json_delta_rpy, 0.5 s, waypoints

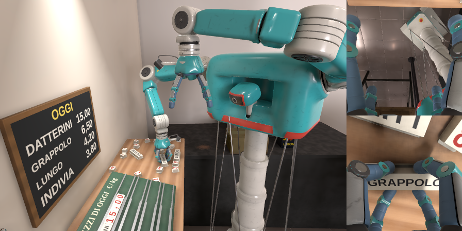R 250 -382 17, -1 0 -100, 97 25 0, 38, tips 0 -26 122, 25 0 122, 0 25 122, -25 0 122. L 418 -25 431, 0 0 -100, 0 -100 0, 126, tips 0 73 123, 73 0 123, 0 -73 123, -73 0 123. Base. Camera 846 372 573, -64 -71 -31, -73 68 -4

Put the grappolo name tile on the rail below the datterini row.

{"right": {"position": {"x": 18.0, "y": 10.6, "z": 34.2}, "rotation": {"roll": 0.0, "pitch": 0.0, "yaw": -2.5}, "grip": 0.18, "thumb": {"thumb_x": 0.0, "thumb_y": 7.9, "thumb_z": -2.8}, "index": {"index_x": -13.7, "index_y": 0.0, "index_z": -4.8}, "middle": {"middle_x": 0.0, "middle_y": -13.5, "middle_z": -5.5}, "ring": {"ring_x": 14.3, "ring_y": 0.0, "ring_z": -5.6}}, "left": {"position": {"x": 0.1, "y": 0.0, "z": 0.0}}}
